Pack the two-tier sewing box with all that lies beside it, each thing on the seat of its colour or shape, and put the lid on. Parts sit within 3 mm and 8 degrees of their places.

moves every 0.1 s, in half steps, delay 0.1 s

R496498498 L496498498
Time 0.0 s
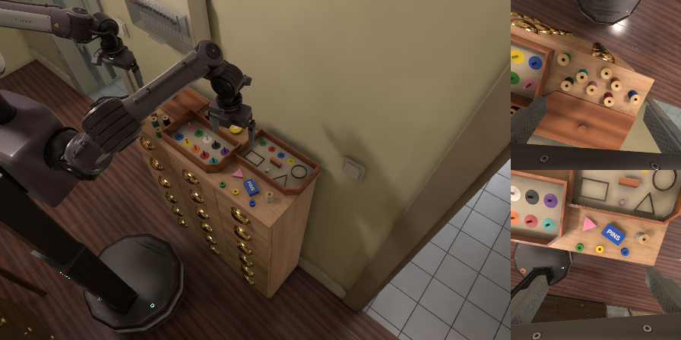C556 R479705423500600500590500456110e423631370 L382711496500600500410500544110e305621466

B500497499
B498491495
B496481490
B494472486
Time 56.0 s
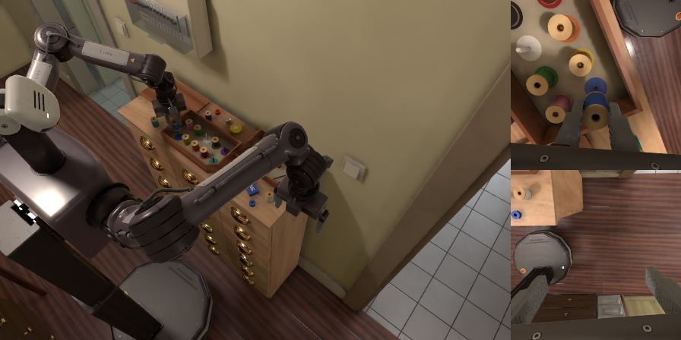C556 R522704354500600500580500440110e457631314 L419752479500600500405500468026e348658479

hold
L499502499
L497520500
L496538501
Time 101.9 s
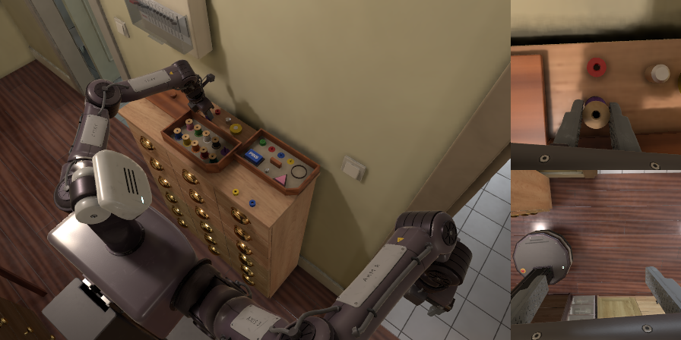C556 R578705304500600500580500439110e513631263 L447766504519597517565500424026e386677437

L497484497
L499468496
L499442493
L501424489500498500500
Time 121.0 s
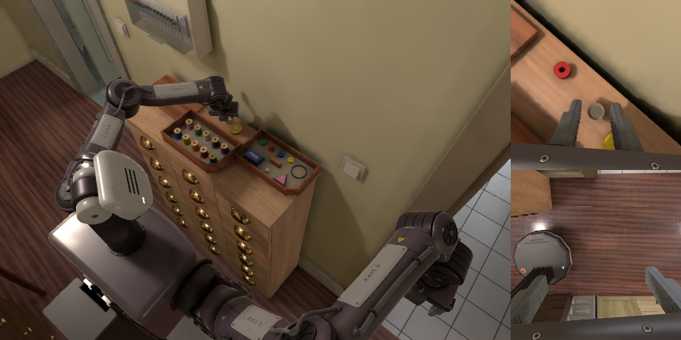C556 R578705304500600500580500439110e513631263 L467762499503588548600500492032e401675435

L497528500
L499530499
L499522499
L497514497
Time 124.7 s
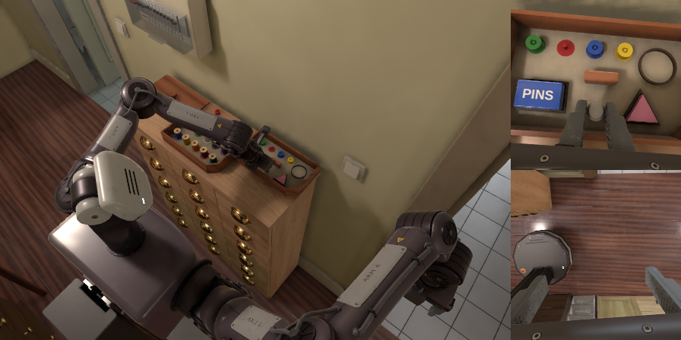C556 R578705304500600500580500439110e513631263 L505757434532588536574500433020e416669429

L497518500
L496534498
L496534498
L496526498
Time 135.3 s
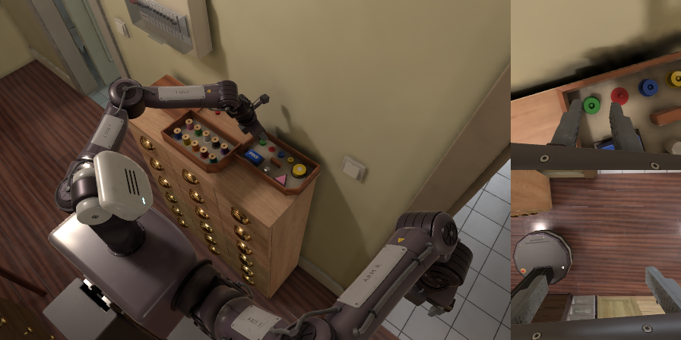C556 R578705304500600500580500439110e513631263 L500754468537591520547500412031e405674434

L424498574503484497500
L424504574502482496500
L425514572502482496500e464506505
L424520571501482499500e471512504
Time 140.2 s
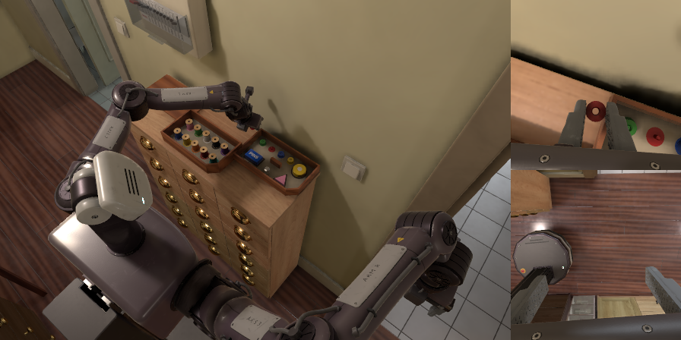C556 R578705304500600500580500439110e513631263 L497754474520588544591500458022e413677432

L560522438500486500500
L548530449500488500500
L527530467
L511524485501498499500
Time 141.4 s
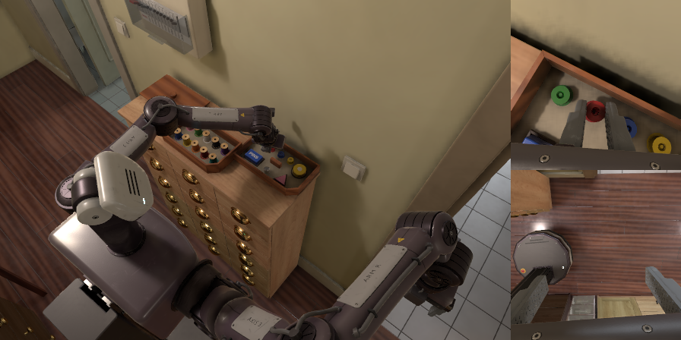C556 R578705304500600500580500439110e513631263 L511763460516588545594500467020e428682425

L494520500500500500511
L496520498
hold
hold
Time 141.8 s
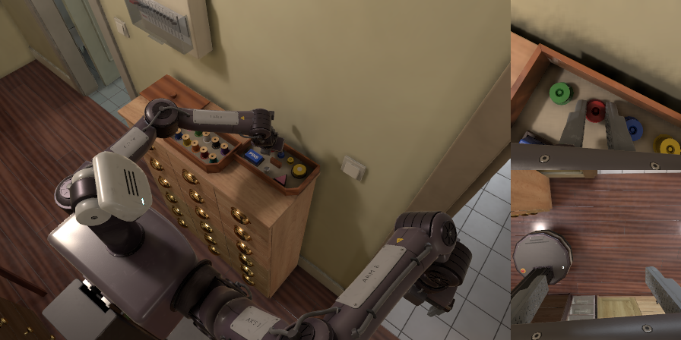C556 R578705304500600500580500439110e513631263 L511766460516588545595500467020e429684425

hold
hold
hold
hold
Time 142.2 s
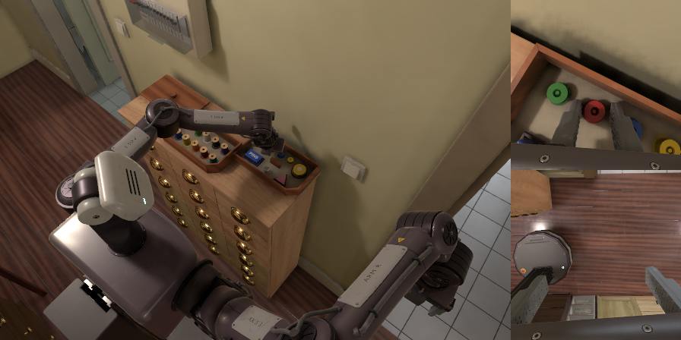C556 R578705304500600500580500439110e513631263 L511767460516588545594500467031e428684425

L497498500
hold
hold
hold
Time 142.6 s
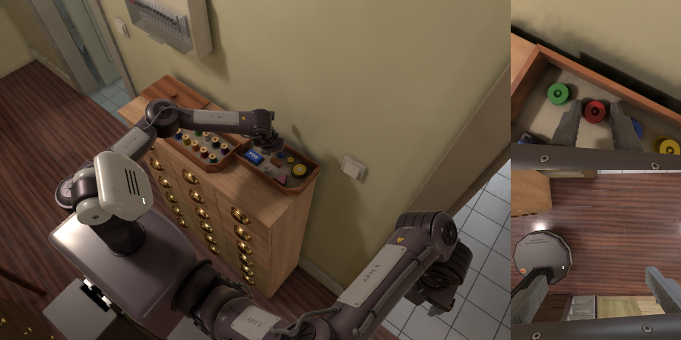C556 R578705304500600500580500439110e513631263 L511767460516588545594500467031e429684425

hold
L494498500
L493498501
L494498500
hold
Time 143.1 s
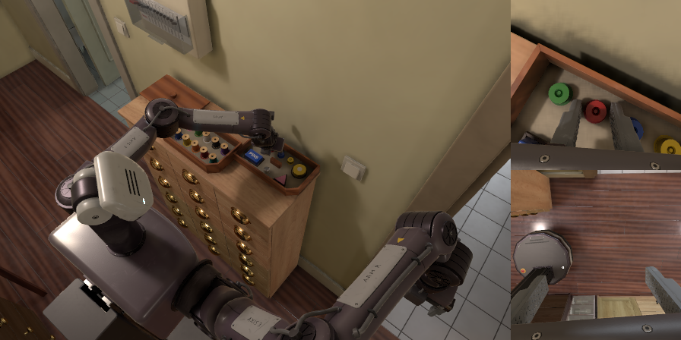C556 R578705304500600500580500439110e513631263 L511767460516588545594500467031e428684425

hold
L496484498500504500500
L495470494499510501500
L493470490494522503500
L495476486491532502494
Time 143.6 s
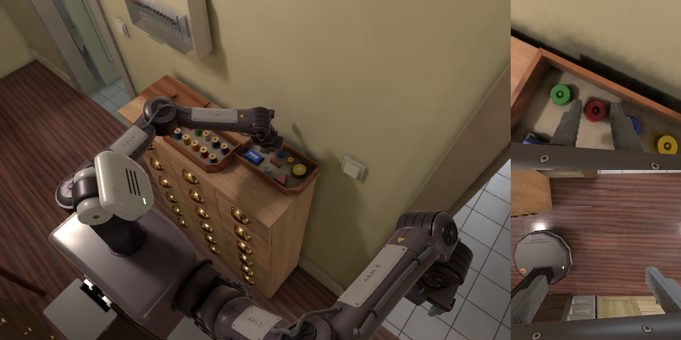C556 R578705304500600500580500439110e513631263 L511763459518588544592500462031e425681426

L494478487493534504500
L494478484491536505500e484478506
L495480483491536505500
L494480484494536505500
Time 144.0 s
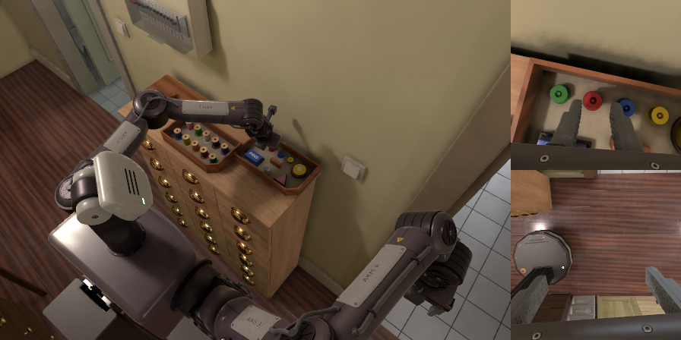C556 R578704304500600500580500439110e513631263 L510759456524591533581500441031e421678429

L492482483494536505500
L494480484493536507500
L494482484494536508500
L494482484495536507500
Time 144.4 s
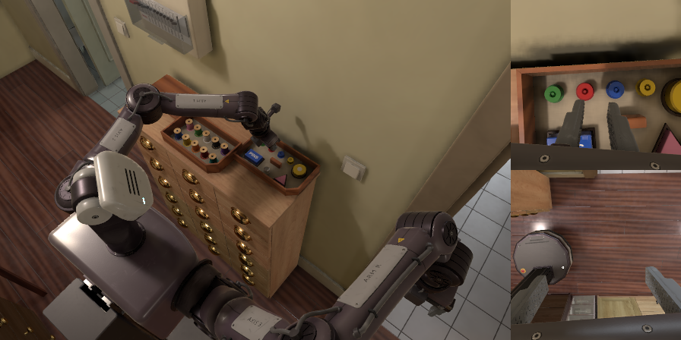C556 R578705304500600500580500439110e513631263 L509754452527594520558500419025e418674429

L494486484495536507500
L494490484495534510500
L495492483497534508500
L497492484497536508500
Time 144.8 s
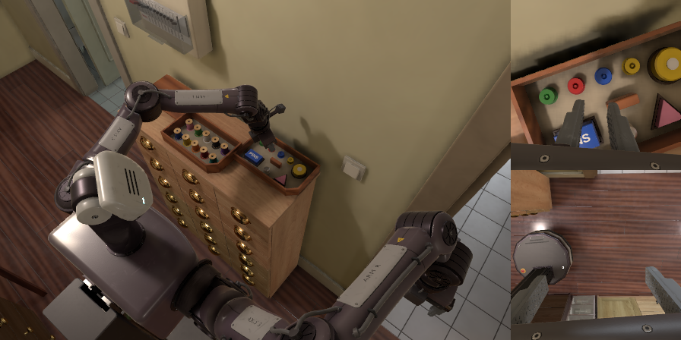C556 R578705304500600500580500439110e513631263 L509752449525596509534500406025e419671428

L497496484498536510500
L499496484500536508500
L501498489500536508500
L502498490500536508500
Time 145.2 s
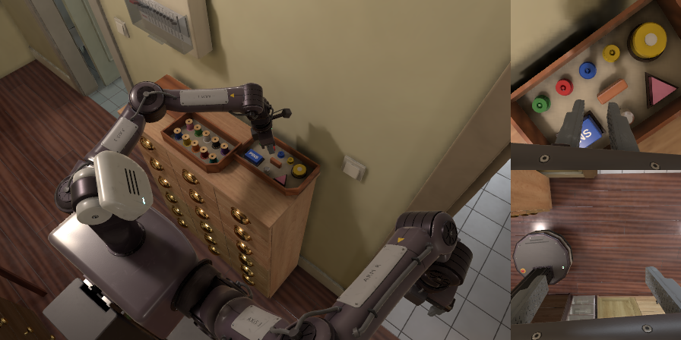C556 R578705304500600500580500439110e513631263 L509751446520598502506500400025e424669425

L503500489500536508500
L503502492501536510500
L503502492502536509500
L503502492502534509500
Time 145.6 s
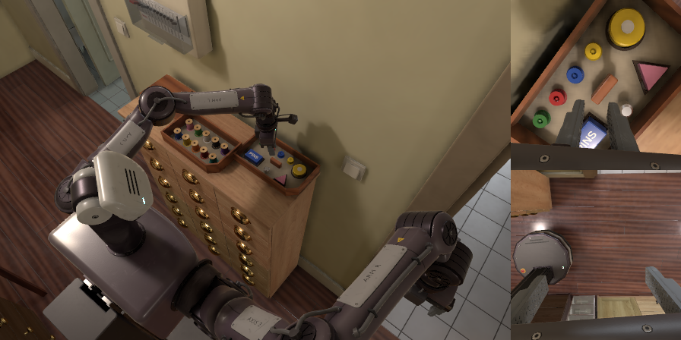C556 R578705304500600500580500439110e513631263 L511751444514599497482500402025e431669420

L502506493502534509500
L503508492504536507500
L502510490505536509500
L499512490505536509500
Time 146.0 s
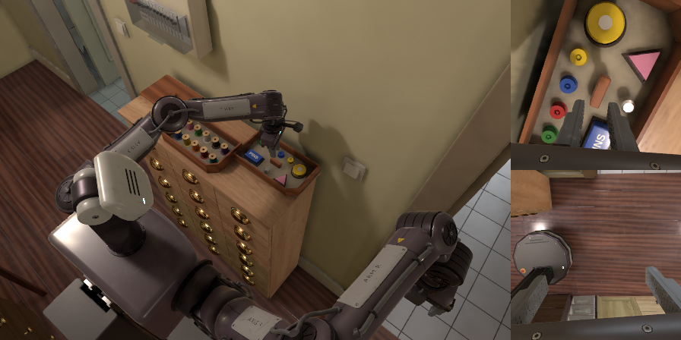C556 R578705304500600500580500439110e513631263 L513753443506600497456500410025e439670413

L499516490505532506500
L496516493504526504500
L493510495503514503500
hold
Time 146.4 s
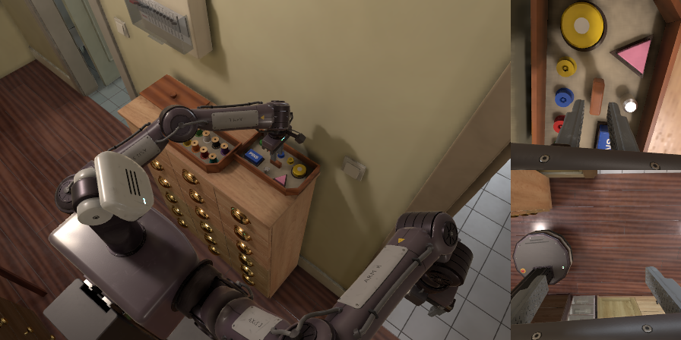C556 R578705304500600500580500439110e513631263 L514756441500600500435500424025e444671407

hold
hold
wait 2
L495500497
hold
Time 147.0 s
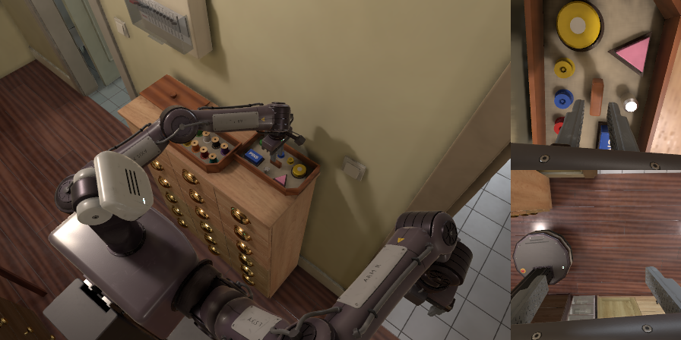C556 R578705304500600500580500439110e513631263 L514756441500600500434500425025e444671407

L493500498
hold
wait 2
L493522498
L493544498
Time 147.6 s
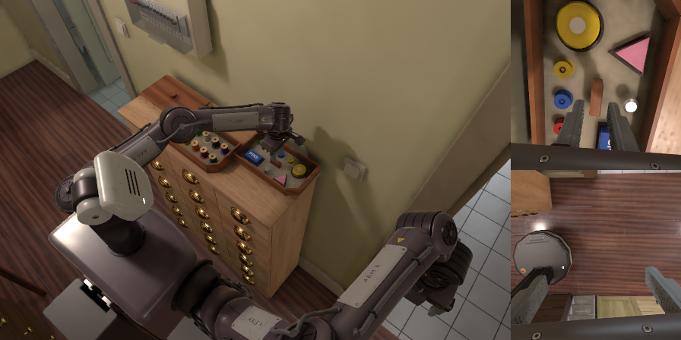C556 R578705304500600500580500439110e513631263 L514757441500600500434500425025e444671407

L495550497
L496542498
L496524498
hold
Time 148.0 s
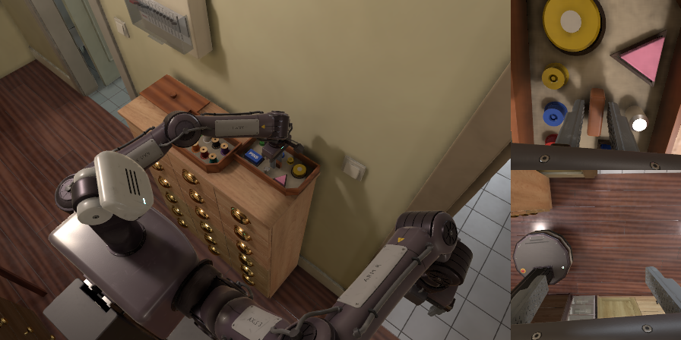C556 R578705304500600500580500439110e513631263 L513767441500600500434500425025e445677408

L493498498
L493498498500502500481
hold
hold
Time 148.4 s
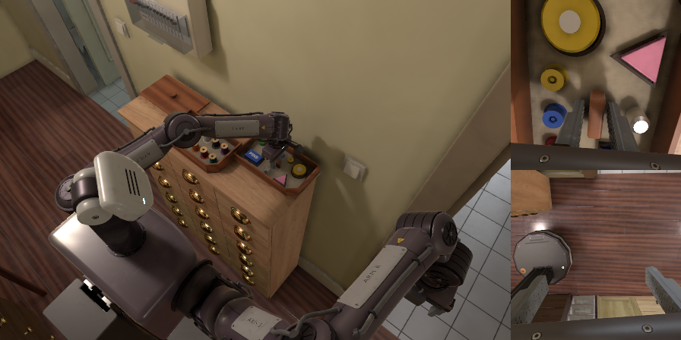C556 R578705304500600500580500439110e513631263 L514767441500600500433500425025e445677408

hold
hold
hold
L493496498
L493484498
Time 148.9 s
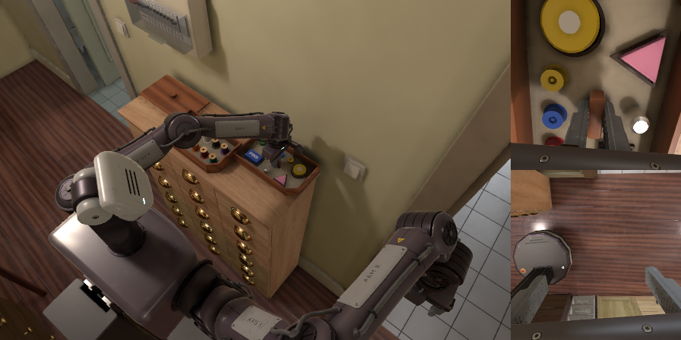C556 R578705304500600500580500439110e513631263 L514768441500600500433500425014e445677408

L494464500
L494432500
L492406497
L486402499
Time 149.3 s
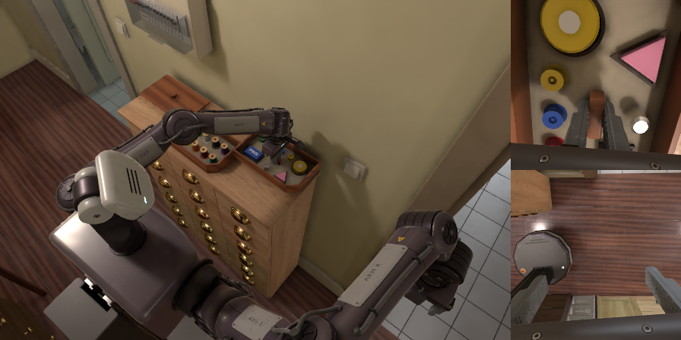C556 R578705304500600500580500439110e512631263 L514758441500600500433500425014e444669407

L476414503
L453444513500498500500
L431470525
L410490532
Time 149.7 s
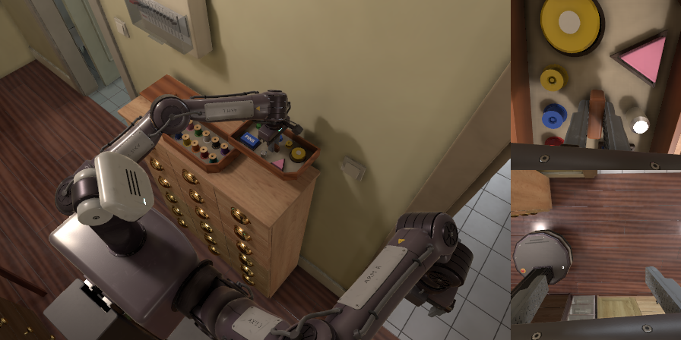C556 R578705304500600500579500439110e513631263 L507743443500600501434500425014e434659412

L402498534
L398502533
L399502531
L401502530
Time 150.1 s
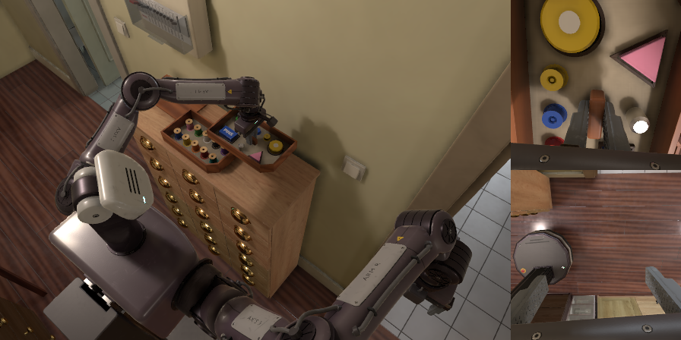C556 R578704304500600500580500439110e513631263 L489743450500600500434500425014e419654421

L402502532e422510535
L400504536
L399504537
L400502536
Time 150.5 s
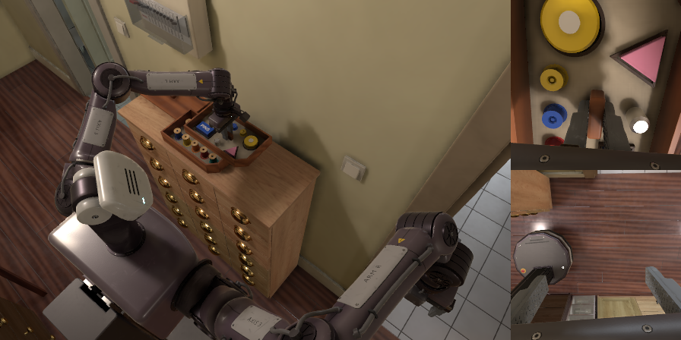C556 R578705304500600500579500439110e513631263 L465745459500600500434500425014e395654429

L405504532500500500500
L418514525
L437522519e460528512
L463524512
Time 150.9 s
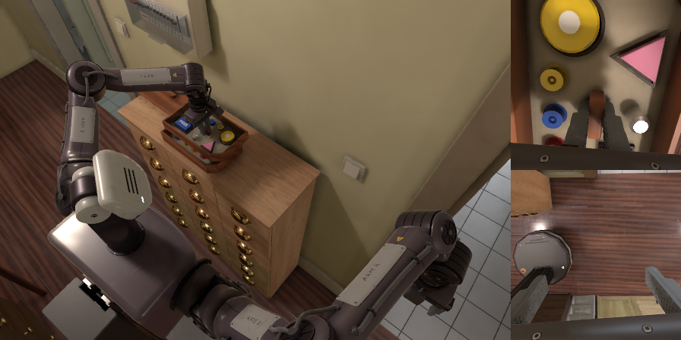C556 R577704304500600500580500439110e513631263 L446748466500600500434500425014e381657431

L483520505
L494510500
hold
hold
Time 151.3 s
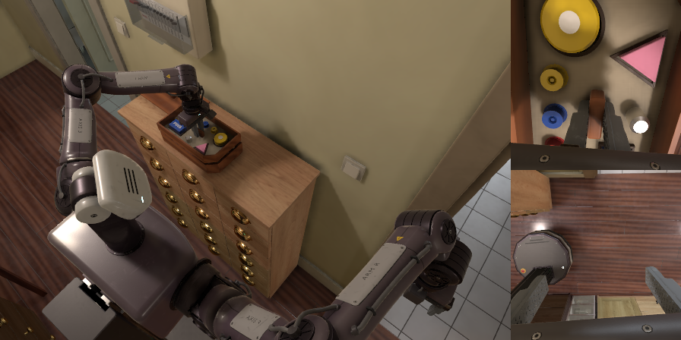C556 R578705304500600500580500439110e513631263 L442752468500600500434500425014e380659432

hold
hold
hold
L500496500
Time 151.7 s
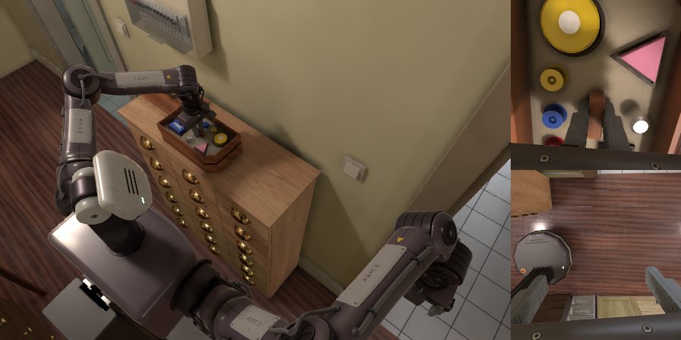C556 R578705304500600500580500439110e513631263 L442752467500600500434500425014e380659432

L503496500
hold
hold
hold
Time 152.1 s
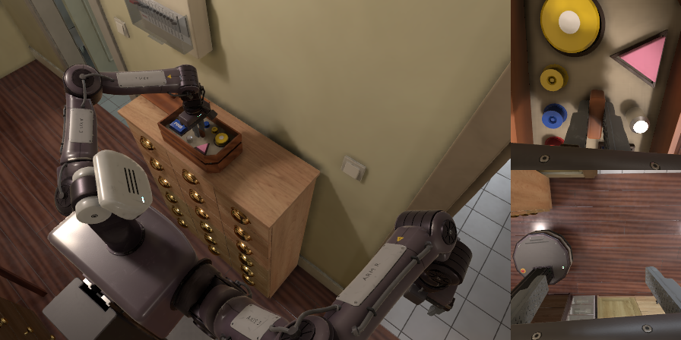C556 R578705304500600500580500439110e513631263 L443752468500600500434500425014e380659432

hold
hold
L497496497
L497500497
L497504497
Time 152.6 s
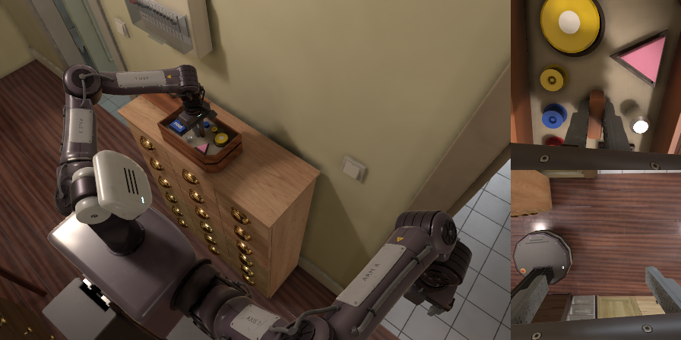C556 R578705304500600500580500439110e513631263 L443753467500600500434500425014e380659432

L497506497
L497504497
L499502499
L499500499
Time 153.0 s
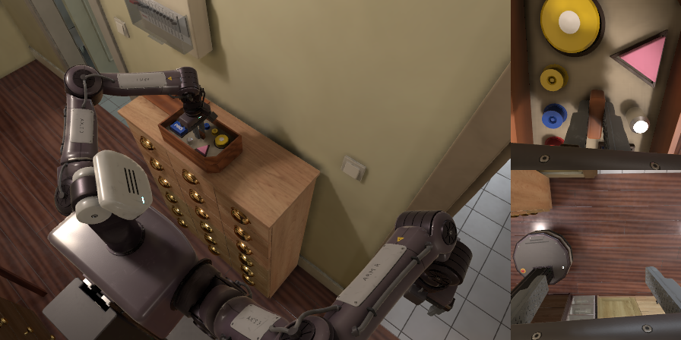C556 R578705304500600500580500439110e513631263 L443755467500600500434500425014e380660432

L497502497500502500510
hold
hold
hold
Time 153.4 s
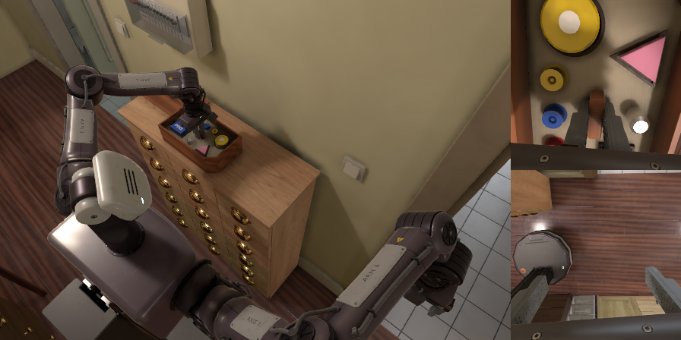C556 R578705304500600500580500439110e513631263 L443755467500600500433500425014e381660433

hold
hold
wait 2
L497482500
L497462500
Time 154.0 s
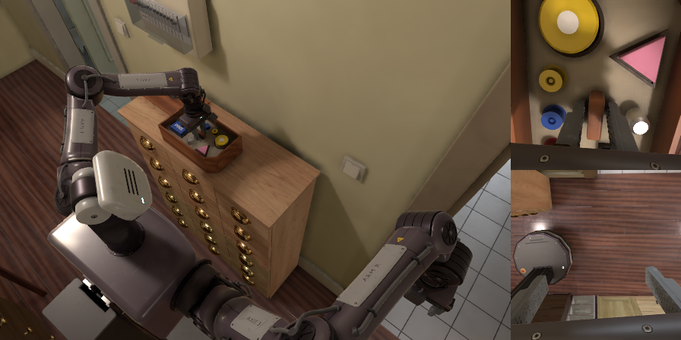C556 R578705304500600500580500439110e513631263 L443755467500600500433500426024e381660432

L499436499
L497414497
L496410498
L497420497
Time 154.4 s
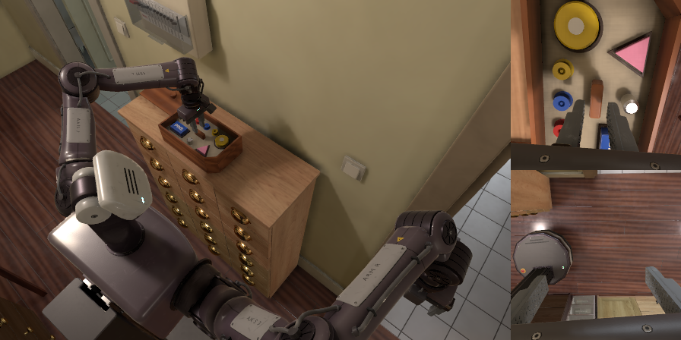C556 R578705304500600500580500439110e513631263 L443739467500600500433500426024e379653429

L499442499e514472485
L497464500e513476488
L497484500e510488493
Le507498499
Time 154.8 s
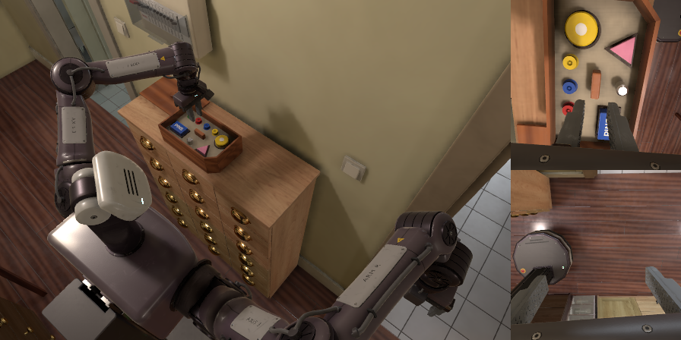C556 R578705304500600500579500439110e513631263 L443729467500600500433500426024e380649427

L496500498
hold
hold
hold
R497502500 L497504500
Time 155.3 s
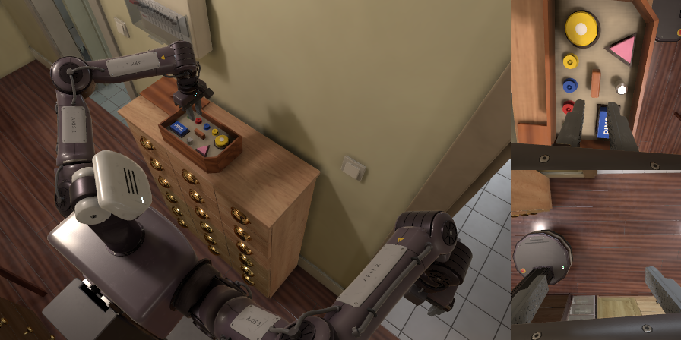C556 R578705304500600500580500439110e513631263 L443728467500600500433500426024e380648426

R497516500e505518506 L497518500e506518500
R496534498e504536507 L496534498e506536500
R496544498e504544504 L496544498e504546502
R497544500e505542503 L499546499e504544502
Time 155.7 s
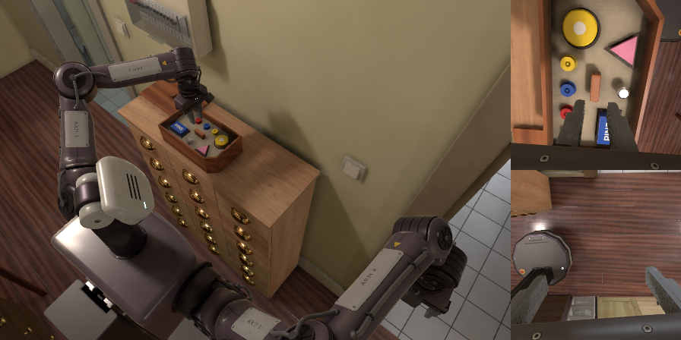C556 R578710304500600500580500439110e513635263 L443734467500600500433500426024e381652427

R497542500e505540503 L499542499e504542502
R496530498e502536509 L496530498e506536500
R496512498e501522510 L496514498e506522497
hold
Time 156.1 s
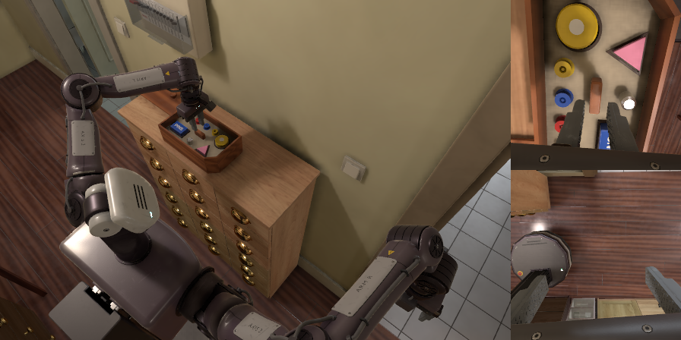C556 R578719304500600500580500439110e513645263 L443742467500600500433500426024e380662426

hold
hold
hold
L493484501499498499500
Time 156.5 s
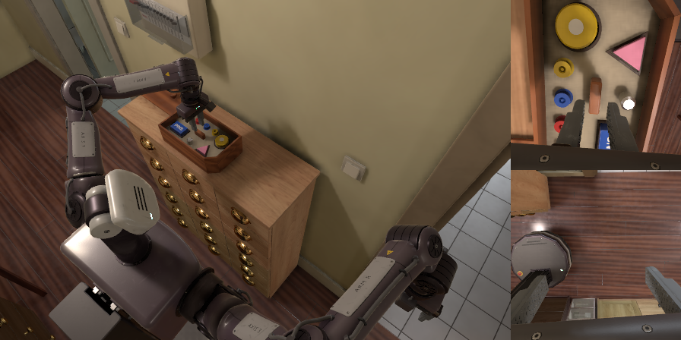C556 R578718304500600500580500439110e513645263 L443742467500600500433500426024e380662426

L487466504499494499500e502482487
L470462514497482494500e489480485
L453470523495472491516e475494493
L445490531493466490500
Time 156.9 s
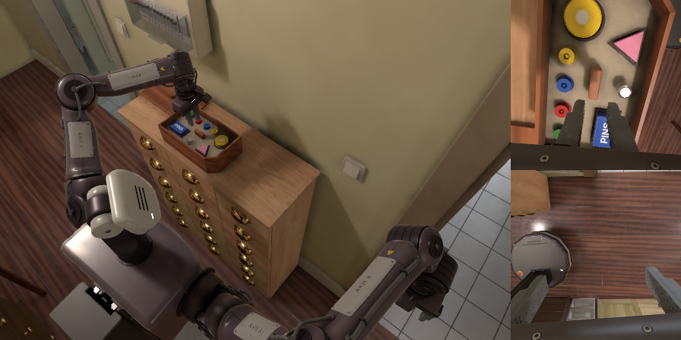C556 R578719304500600500580500439110e513645263 L437735470504600498443500418024e376659424

L444508539493464490500
L447516545493464490500
L449518545495464488500
L455516546496466487500
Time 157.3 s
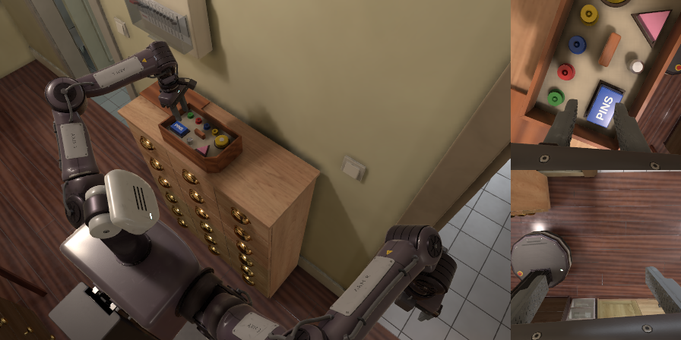C556 R577718304500600500580500439110e513645264 L427737479512599495465500406040e370663425

L461514549498466489500
L462514553498464489500
L464514556499464487500
L470514559502464487500
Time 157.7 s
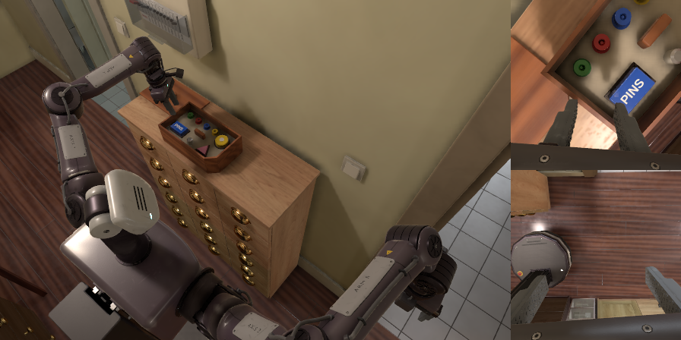C556 R577718304500600500580500439110e513645263 L418741492524597498495499400040e364671428

L473516562502464487500
L475520562502466487500
L478522563502466487500
L481526566503464489500e516542521
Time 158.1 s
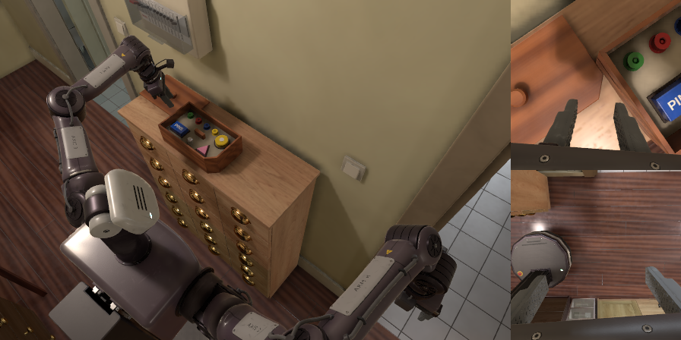C556 R577718304500600500580500439110e513645263 L413745505531595505519500402040e363675429

L482528567505464488500e516546521
L485528567505464488500e519544518
L488526567506464489500e529538517
L489526566508466490500e533536516
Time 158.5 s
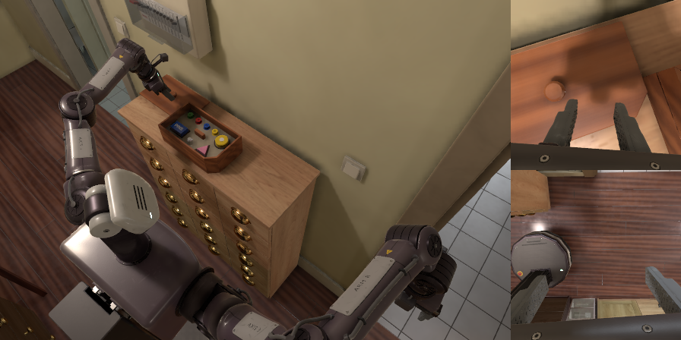C556 R577718304500600500580500439110e513645263 L409752522537591519548499412040e368686434

L491524565508468490500
L496518549506474492500
L498512531504482496500
L499502514504492499500
